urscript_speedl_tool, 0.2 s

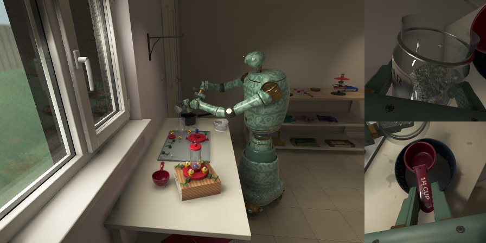R 94 565 1822, -49 82 -31, -53 0 85, 20. L -44 555 1736, -70 34 62, 33 93 -14, 78. Base. Camera 1525, -1 37 93, 100 4 0

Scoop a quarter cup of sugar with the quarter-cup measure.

speedl(in_tool([0.000, 0.000, 0.000, 0.00, 0.00, 0.00]), a=5) # right
rq_move(255) # right
speedl(in_tool([0.000, 0.000, 0.000, 0.00, 0.00, 0.00]), a=5) # left
rq_move(98) # left
set_base([0.000, 0.000, 0.00])
